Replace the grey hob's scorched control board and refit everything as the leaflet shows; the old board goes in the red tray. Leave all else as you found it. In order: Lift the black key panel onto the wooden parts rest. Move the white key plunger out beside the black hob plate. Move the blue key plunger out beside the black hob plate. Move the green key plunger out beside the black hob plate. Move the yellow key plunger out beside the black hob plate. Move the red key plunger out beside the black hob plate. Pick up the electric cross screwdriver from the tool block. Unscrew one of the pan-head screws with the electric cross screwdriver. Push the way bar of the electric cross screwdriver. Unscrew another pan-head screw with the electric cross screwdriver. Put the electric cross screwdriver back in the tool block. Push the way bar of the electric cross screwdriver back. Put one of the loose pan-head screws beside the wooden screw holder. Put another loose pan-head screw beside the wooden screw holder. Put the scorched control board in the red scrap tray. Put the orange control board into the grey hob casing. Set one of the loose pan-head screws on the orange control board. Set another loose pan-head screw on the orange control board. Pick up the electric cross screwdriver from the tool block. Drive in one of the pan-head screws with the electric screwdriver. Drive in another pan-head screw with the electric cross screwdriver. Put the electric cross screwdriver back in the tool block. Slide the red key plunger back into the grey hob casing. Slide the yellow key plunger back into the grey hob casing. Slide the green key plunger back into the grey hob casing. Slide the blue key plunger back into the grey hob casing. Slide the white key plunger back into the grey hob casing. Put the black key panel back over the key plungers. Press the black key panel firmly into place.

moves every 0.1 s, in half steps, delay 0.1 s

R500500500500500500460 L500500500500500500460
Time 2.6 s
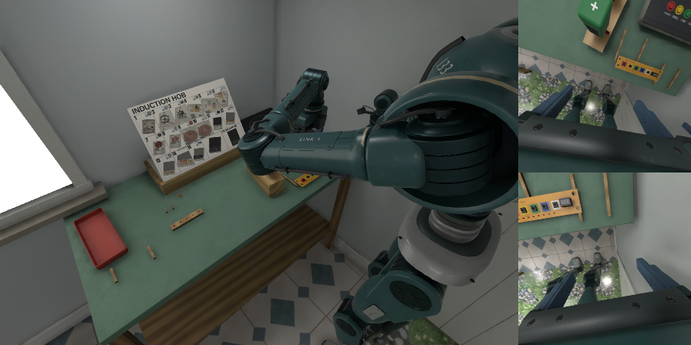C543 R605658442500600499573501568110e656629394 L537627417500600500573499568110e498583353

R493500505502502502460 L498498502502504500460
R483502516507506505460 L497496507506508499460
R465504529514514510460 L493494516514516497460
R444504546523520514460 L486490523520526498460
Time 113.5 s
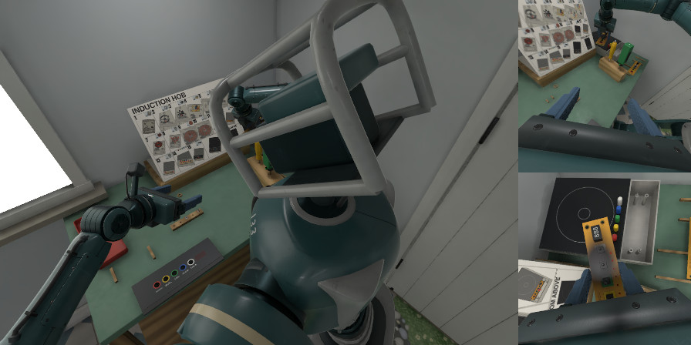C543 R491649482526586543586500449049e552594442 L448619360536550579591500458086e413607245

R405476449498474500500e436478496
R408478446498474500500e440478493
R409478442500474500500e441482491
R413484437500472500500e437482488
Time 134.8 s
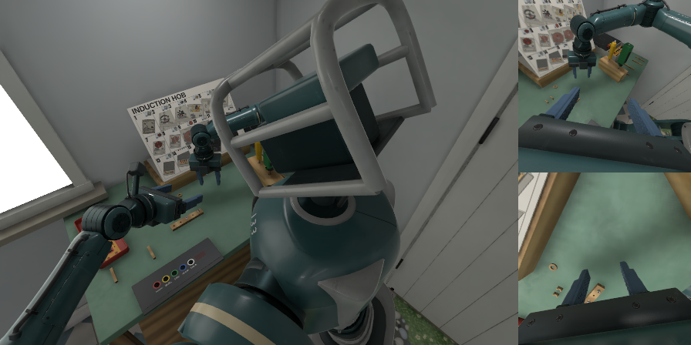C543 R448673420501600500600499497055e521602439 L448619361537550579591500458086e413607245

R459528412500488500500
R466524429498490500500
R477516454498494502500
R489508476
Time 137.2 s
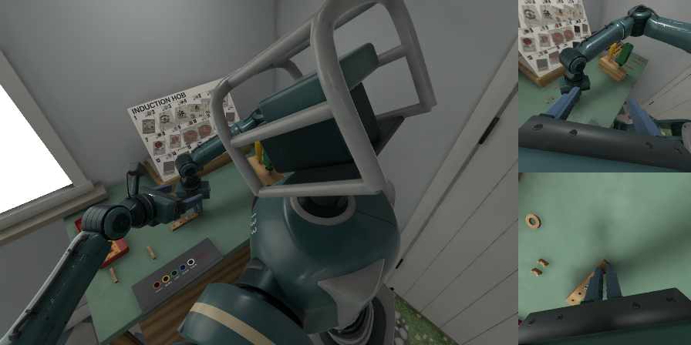C543 R438686400500600500600500506008e504609431 L448619361537549579591500458086e413606245

R500478500
R503460506500502500500
R509446515500504500500
R525444534500506500500
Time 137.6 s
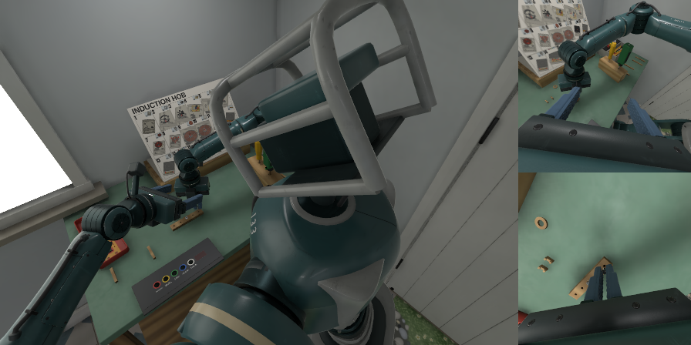C543 R439680401500600500600500505008e505607431 L448619361537549579591500458086e413606245

R544454559500510498500
R555466575500514498500e570478533
R558468580500516500500e575478528
R559466582500518500500e576482524
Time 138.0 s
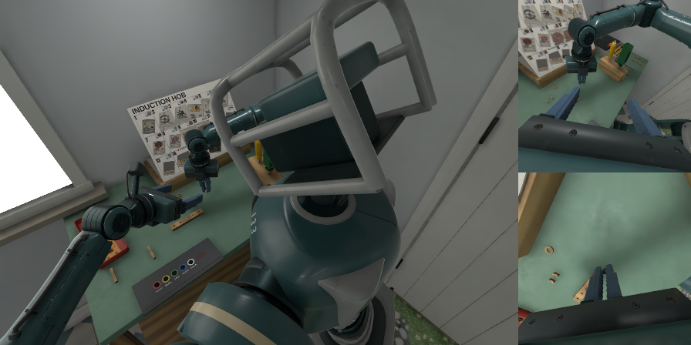C543 R448671415500600500600500497008e517602437 L448619361537549579591500458086e413606245

R557466583500518500500e575484518
R554466581502518498500
R556464581502520498500
R556464581500522500500
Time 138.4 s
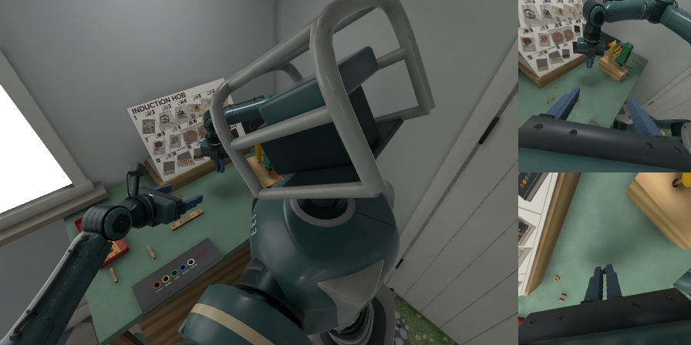C543 R461663432500600500598500483008e533598442 L448619361537549579591500458086e413607245

R556466581500524500500
R559470582500526500500
R561474582500528500500
R564482579500530498500e546496497
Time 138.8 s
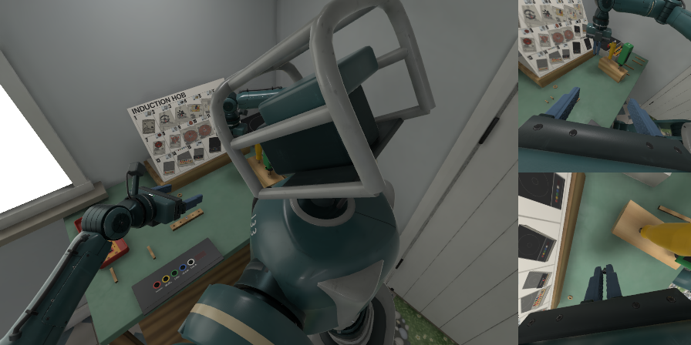C543 R474656450500600500593500464008e547598443 L448619361537549579591500458086e413607245

R568490577502532498500e548498495
R573504572502532500500e553502492
R578518566500532500500
R579530560500530500500
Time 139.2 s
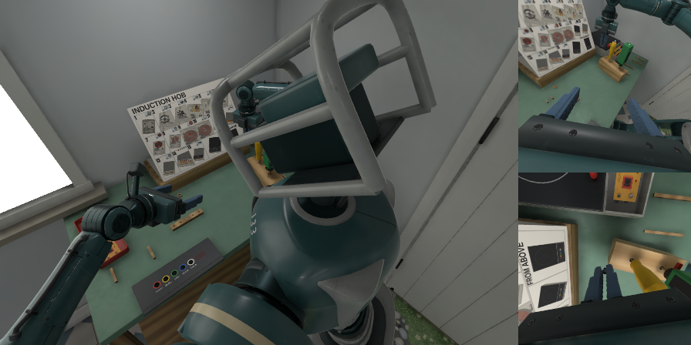C543 R489655467500600500582500443008e559598442 L448619361537549579591500458086e413607245

R579540552502528500500
R580548546502526500500
R579552540500522500500
R567548532500518500500
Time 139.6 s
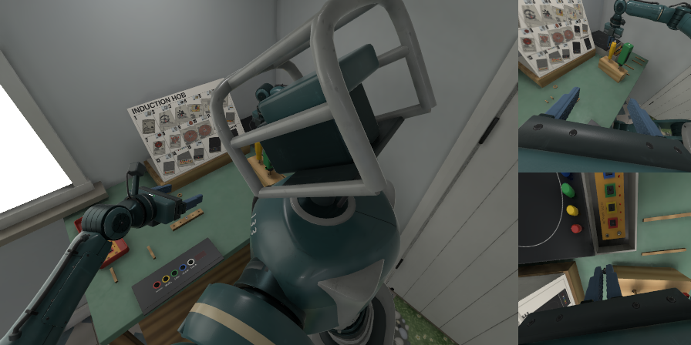C543 R506664478500600500569500427008e570601439 L448619361537549579591500458086e413607245

R549536523500514500500
R529522515500508500500
R513508506
hold
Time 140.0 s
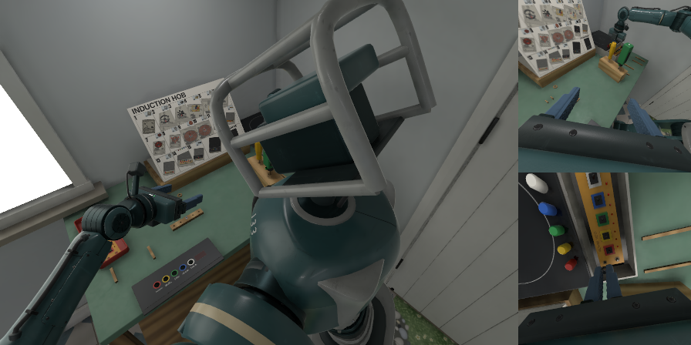C543 R516671482500600500562500421008e575603437 L448619361537549579591500458086e413607245

hold
hold
hold
R500512500
R500522500
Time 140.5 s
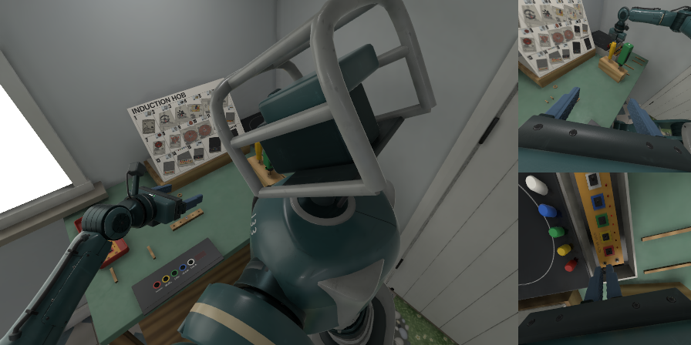C543 R516671482500600500562500422008e575603437 L448619361537549579591500458086e413607245

R500526500
R500524500
R502520500
R500516500
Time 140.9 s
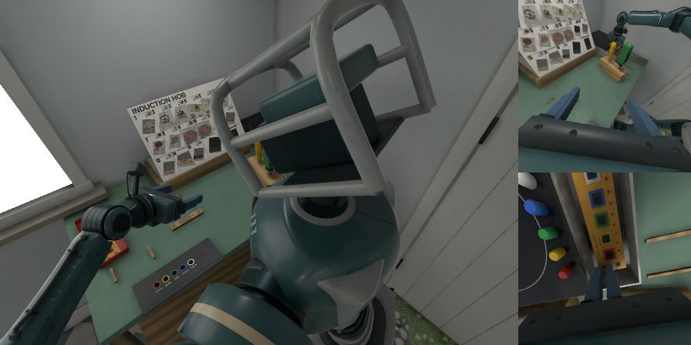C543 R516677482500600500562500422008e574603437 L448619361537549579591500458086e413607245

R500508500
hold
hold
R500502500500500498510
hold
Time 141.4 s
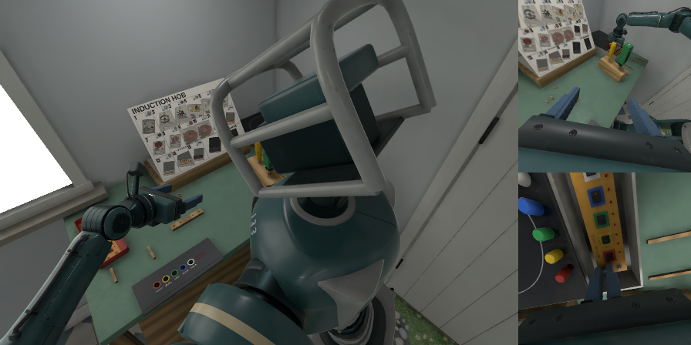C543 R516678482500600500562500422008e574604437 L448619361537549579591500458086e413607245

hold
hold
R500488500
R500470500
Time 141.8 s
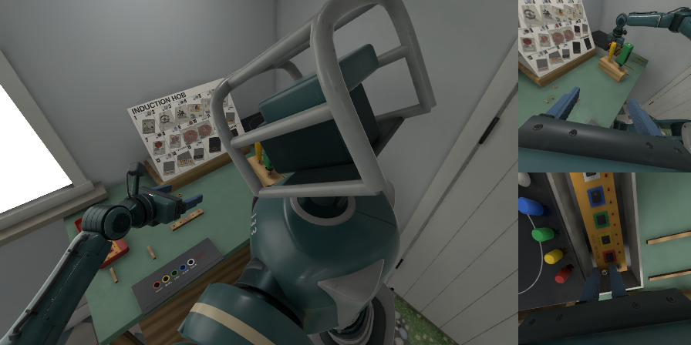C543 R516678482500600500562499422018e574604438 L448619361537549579591500458086e413607245

R487452494500498500500
R464438484500492500500
R442434473500484500500
R424442464500476500500
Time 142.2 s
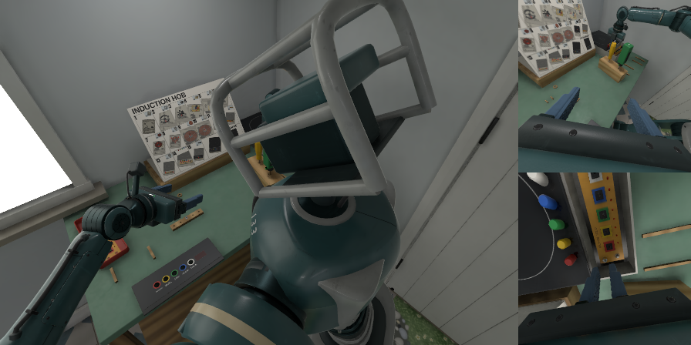C543 R513669481500600500564500423018e573603438 L448619361537549579591500458086e413607245

R412450456500472500500e450484516
R411458450500470500500e444480515
R412470444500468500500e441484513
R413482437500466500500e437490512
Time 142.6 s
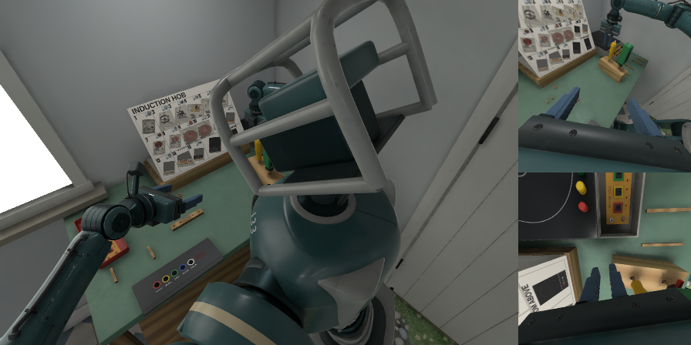C543 R495657472500600500578500438018e564599441 L448619361537549579591500458086e413606245

R416494433500468500500e440488507
R419506426500468500500
R424516421498470500500
R429524418498472500500
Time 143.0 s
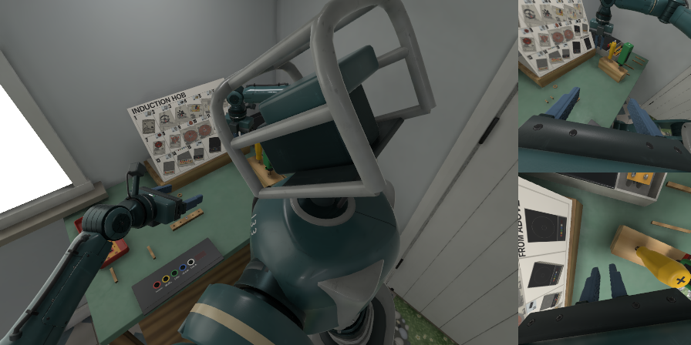C543 R476655457501600501591500459018e550597443 L448619361537549579591500458086e413607245

R433530417500476502500
R435534417500478502500
R435536417498480500500
R437536416498480500500e428504487
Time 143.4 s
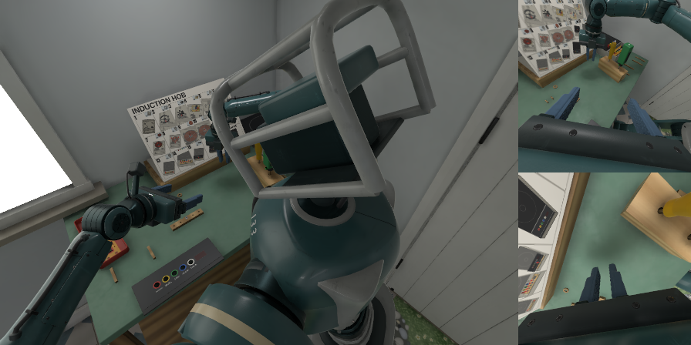C543 R461662438500600501597500477018e536599442 L448619361537549579591500458086e413607245

R439536418500482500500
R439534416500484500500
R439536414500484500500
R437536414500486502500
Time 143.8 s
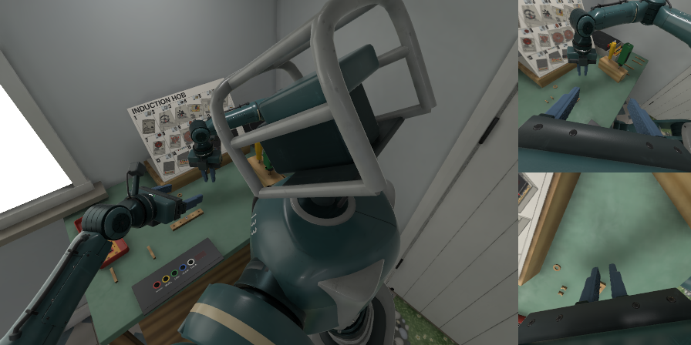C543 R448670420501600500600499491018e519601438 L448619361537550579591500458086e413607245

R439536416498488502500e425518461
R439534416498488500500e424516454
R447530427500488500500
R461522444500492502500
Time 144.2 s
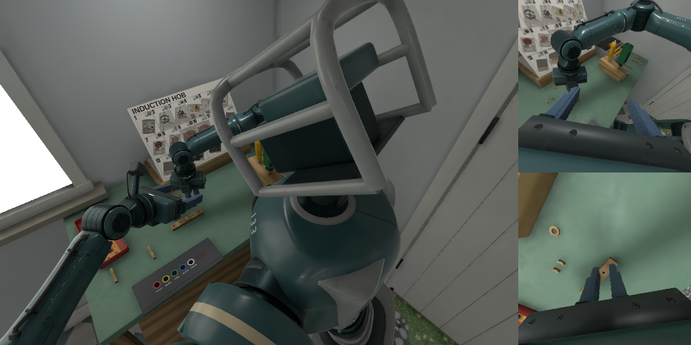C543 R434677401501600500600499501018e502605429 L448619361537550579591500458086e413606245

R476512468500494502500
R489506488
hold
hold
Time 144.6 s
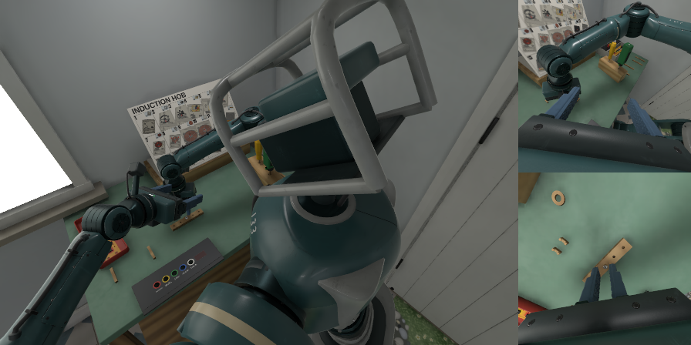C543 R428681393501600501600499506018e494608424 L448619361537549579591500458086e413606245

hold
hold
R500510502
R502520502
R502526500500502500500
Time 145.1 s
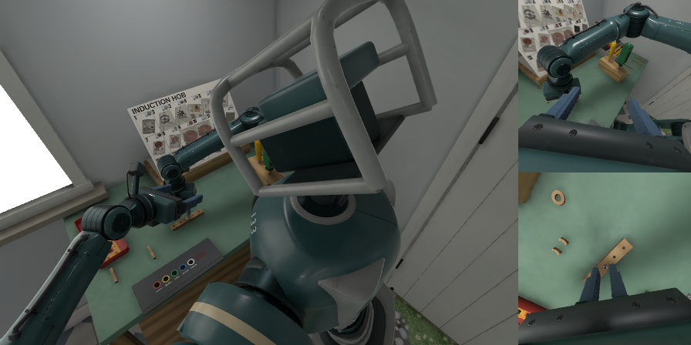C543 R428682393500600501600500506018e495608424 L448619361537549579591500458086e413606245

R500522500
R500514500
hold
hold
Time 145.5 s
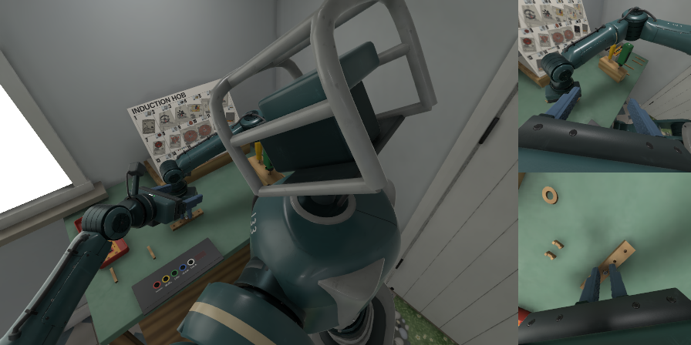C543 R428686393500600500600500505018e494611423 L448619361537549579591500458086e413606245

hold
R500500500500500500482
hold
hold
hold
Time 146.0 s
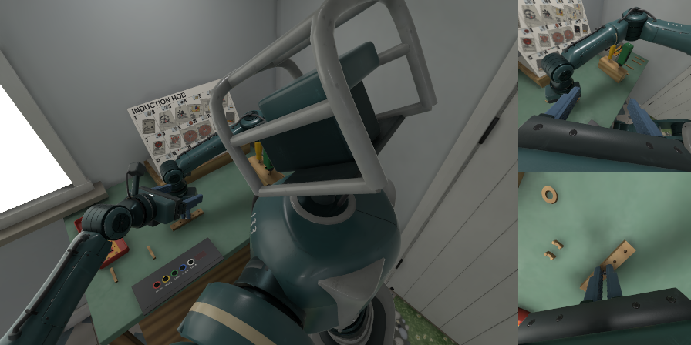C543 R428686393500600500600500505008e494611423 L448619361537549579591500458086e413606245

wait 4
R500492500
R500476500
R505458507
R514446522500502500500e518466519
